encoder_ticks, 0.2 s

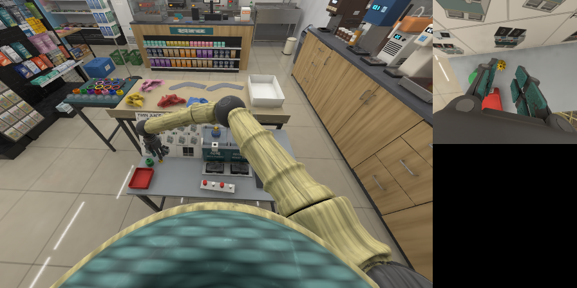R joints 88 -17 63 65 -80 -66 106, 661 387 84, -1 -1 -100, -43 -90 1, 38. Torso joints 719. Base. Head 1 50. Camera 127 3 843, 64 2 -77, 3 -100 0
3044,1856,2766,2792,1133,1300,3255,38,719,0,0,2048,2064,2621

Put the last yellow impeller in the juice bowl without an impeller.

3033,1842,2758,2774,1128,1313,3245,38,719,0,0,2048,2064,2621
